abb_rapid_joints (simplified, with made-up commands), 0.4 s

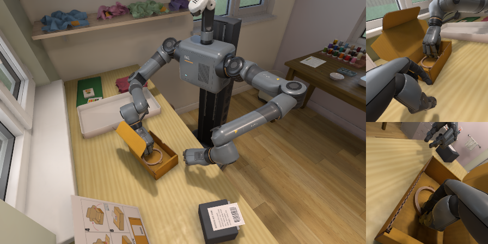R joints 48 32 -48 96 70 -66 -22, 568 30 22, 2 0 -100, 18 98 0, 3, tips 16 33 124, 24 53 125, 6 52 123, -14 58 121. L joints 46 89 -54 105 136 -54 -34, 504 259 80, -28 -32 -90, -64 76 -7, 15, tips 17 -24 124, 25 -69 125, 6 -44 75, -13 -40 67. Torso joints 579. Base. Camera 914 561 783, -55 -47 -69, -64 77 -2
T_ROB_R: MoveAbsJ [48.3,31.7,-47.9,95.8,70.1,-66.4,-22.4], v10, fine, tool0;
T_ROB_R: g_MoveTo 3.4;
T_ROB_R: Set_thumb [16.4,32.6,124.3];
T_ROB_R: Set_index [24.0,52.7,125.5];
T_ROB_R: Set_middle [5.6,52.3,123.3];
T_ROB_R: Set_ring [-13.5,57.5,120.6];
T_ROB_L: MoveAbsJ [46.4,89.2,-53.9,105.0,136.0,-53.5,-33.6], v10, fine, tool0;
T_ROB_L: g_MoveTo 15.1;
T_ROB_L: Set_thumb [16.8,-24.4,123.9];
T_ROB_L: Set_index [25.5,-68.6,124.9];
T_ROB_L: Set_middle [5.6,-43.6,75.3];
T_ROB_L: Set_ring [-13.1,-40.4,66.6];
Set_torso [579.1];
Set_base [0.0,0.0,0.0];

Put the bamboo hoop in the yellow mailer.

T_ROB_R: MoveAbsJ [48.1,31.6,-48.1,95.6,69.9,-66.1,-22.6], v10, fine, tool0;
T_ROB_R: g_MoveTo 0.0;
T_ROB_R: Set_thumb [20.7,55.6,116.3];
T_ROB_R: Set_index [22.9,42.5,121.4];
T_ROB_R: Set_middle [5.6,51.3,123.0];
T_ROB_R: Set_ring [-13.5,55.1,119.5];
T_ROB_L: MoveAbsJ [46.4,89.1,-53.9,105.0,136.0,-53.5,-33.7], v10, fine, tool0;
T_ROB_L: g_MoveTo 15.2;
T_ROB_L: Set_thumb [16.1,-24.2,123.8];
T_ROB_L: Set_index [25.4,-68.6,124.9];
T_ROB_L: Set_middle [5.6,-43.5,75.3];
T_ROB_L: Set_ring [-13.3,-40.4,66.7];
